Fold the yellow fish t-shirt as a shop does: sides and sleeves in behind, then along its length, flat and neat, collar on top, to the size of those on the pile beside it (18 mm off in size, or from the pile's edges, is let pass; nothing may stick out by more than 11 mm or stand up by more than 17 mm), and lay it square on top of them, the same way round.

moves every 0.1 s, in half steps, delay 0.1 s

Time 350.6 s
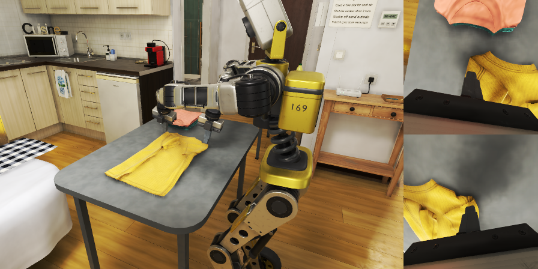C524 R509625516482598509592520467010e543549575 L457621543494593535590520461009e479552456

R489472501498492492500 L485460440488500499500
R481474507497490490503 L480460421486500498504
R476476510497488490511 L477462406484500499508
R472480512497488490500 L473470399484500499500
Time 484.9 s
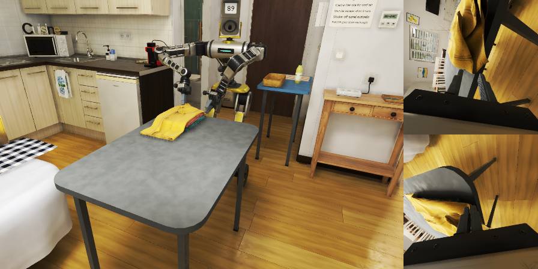C524 R474622646495587451540547579004e427548720 L512626634456537418511593536038e554552635

L497506495
L496506493502500499503
L497506495
L496504493500500500504
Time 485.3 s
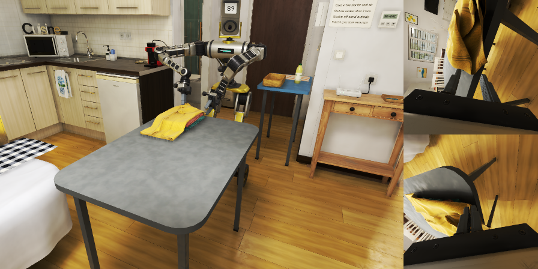C524 R474622646495587451540547579004e427548720 L511627633456539419512592537044e555552635

L496504493
L496504493502500499500
L495504491
L494502488
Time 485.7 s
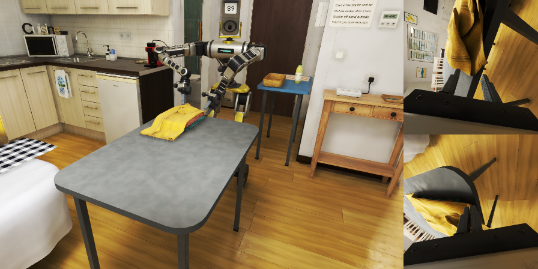C524 R474622646495587451540547579004e427548720 L510628631456539419512592538048e555552634

L494502488
L494502488
L495502489
L495502489
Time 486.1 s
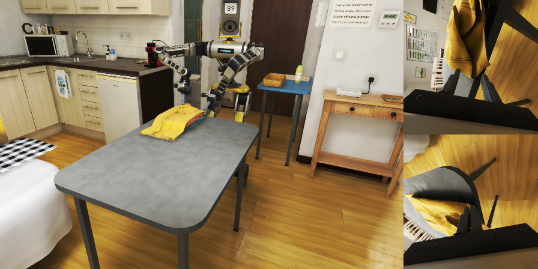C524 R474622646495587451540547579004e427548720 L509629629456539419512592538048e556551634

L496498493
L498492496
L499488498
L499488498
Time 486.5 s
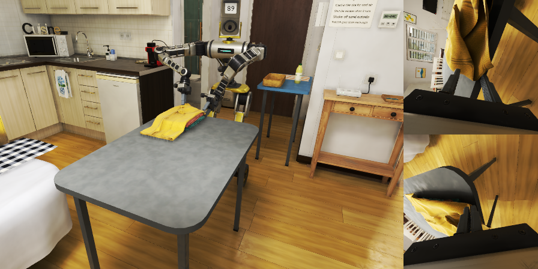C524 R474622646495587451540547579004e427548720 L508628627456539419512592538048e556550633

L499488498
L500488500
L500488500
L499490498
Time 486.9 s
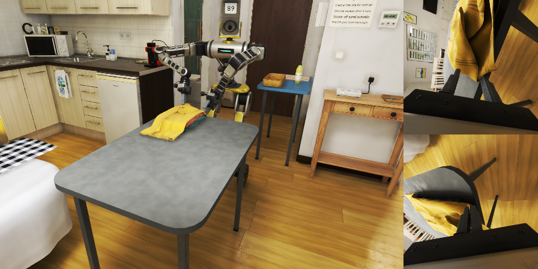C524 R474622646495587451540547579004e427548720 L508625627456539419512592538048e556548633

L499490498
L499490498
L498490496
L497492495e496490502
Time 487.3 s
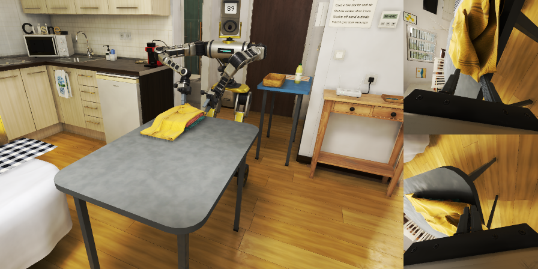C524 R474622646495587451540547579004e427548720 L508623627456539419512592538048e557546632

L497494495
L497494495500500500497
L497492495
L497492495
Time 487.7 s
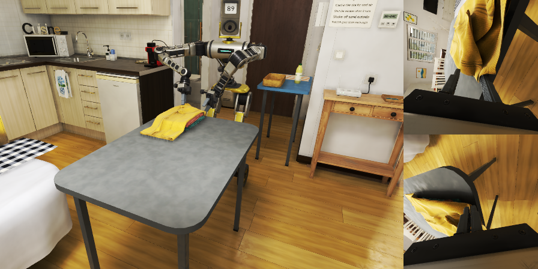C524 R474622646495587451540547579004e427548720 L507621626456539419512592538045e557544632

L498494496
L498496496
L497496495
L497496495
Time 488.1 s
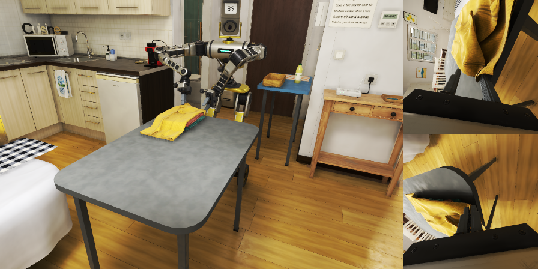C524 R474622646495587450540547579004e427548720 L507620625456539419512592538045e557543632

hold
hold
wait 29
L503498501500500500497
L504498503500500500494
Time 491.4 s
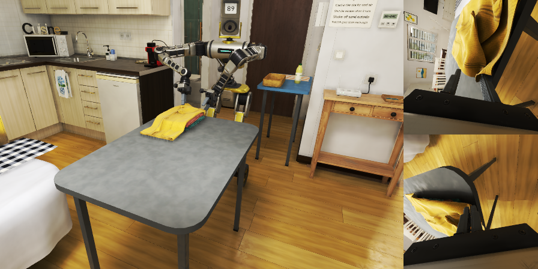C524 R474622646495587451540547579004e427548720 L506620624456539419512592538044e557542632

L502496504
L503496505500500500497
L504496507
L504496507
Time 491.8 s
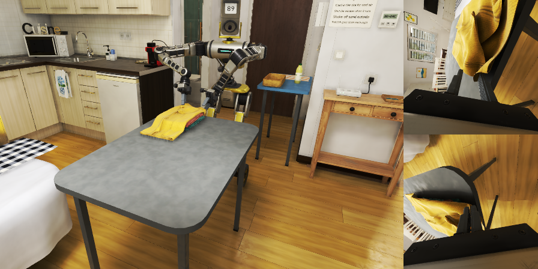C524 R474622646495587451540547579004e427548720 L507619625456539419512592538036e557542632

L504496507
L503496505500502500496
L503498505
L502498504
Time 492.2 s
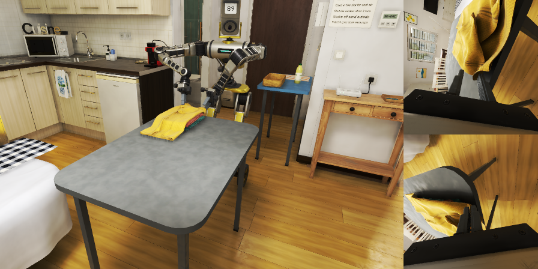C524 R474622646495587451540547579004e427548720 L508618627456539419512592538032e557541631

hold
hold
hold
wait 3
L501506502498498501492
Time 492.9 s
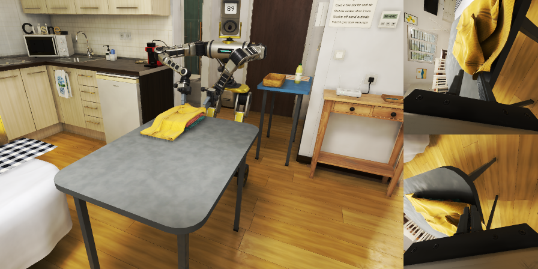C524 R474622646495587451540547579004e427548720 L508618627456539419512592538032e557541632

L501510502498498501484
L501512502
L500512500500500500493
L500510500
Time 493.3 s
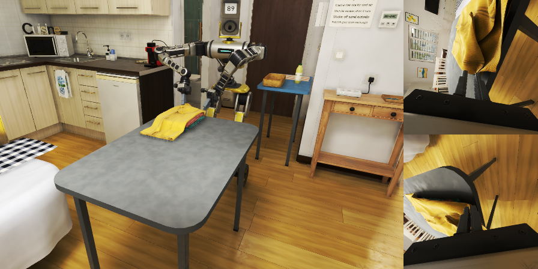C524 R474622646495587451540547579004e427548720 L508621627456538419512592537008e556544632

L500510500500500500492
L501508502
L501506502
L500504500
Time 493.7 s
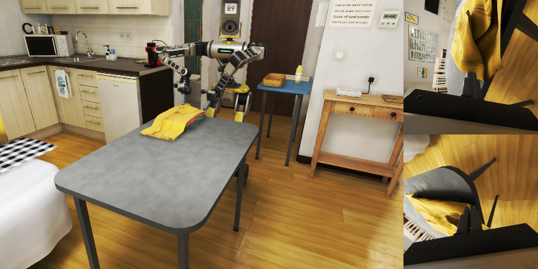C524 R474622646495587451540547579004e427548720 L508622627456538419512592537000e556545633

hold
hold
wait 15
L501498502506500499510
L502496504512500496509
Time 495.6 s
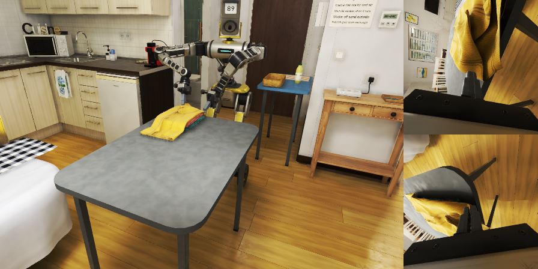C524 R474622646495587451540547579004e427548720 L508622627456539419512592538000e557545632

L502494504512502494500
L500496504512502494504
L500496504515500495500
L503498505517502494505
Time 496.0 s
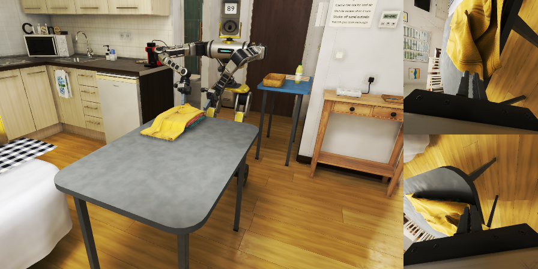C524 R474622646495587451540547579004e427548720 L509621628457548423516587546012e559541630

L503498505517502494500
L501500506519502493506
L501502506521502494500
L504504507521502494506e520476490
